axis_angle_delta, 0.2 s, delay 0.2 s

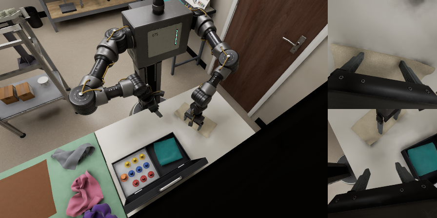R 389 -172 971, 24 38 -89, 96 -24 16, 72. L 518 12 854, 0 0 -100, -94 -34 0, 100. Base. Camera 865 -448 1835, -46 30 -84, 49 87 5

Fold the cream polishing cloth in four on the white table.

right position: 0.0 0.0 0.0
left position: -1.2 -1.1 -0.1; rotation: 0.01 0.02 -1.00 5.8; gripper: 10.0
base: 0.0 0.0 0.0
